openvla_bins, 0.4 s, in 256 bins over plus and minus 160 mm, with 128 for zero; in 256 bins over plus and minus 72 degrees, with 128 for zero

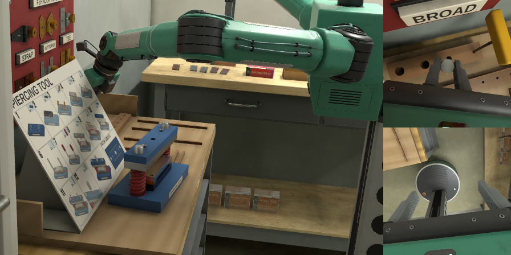R 124 -356 1855, -7 95 30, 16 -29 94, 110. L -303 -70 1621, -48 72 50, 51 -23 83, 24. Base. Camera 566, 6 -95 -31

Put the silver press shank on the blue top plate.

128 128 128 128 128 128 255 172 116 67 130 102 120 0 128 128 128
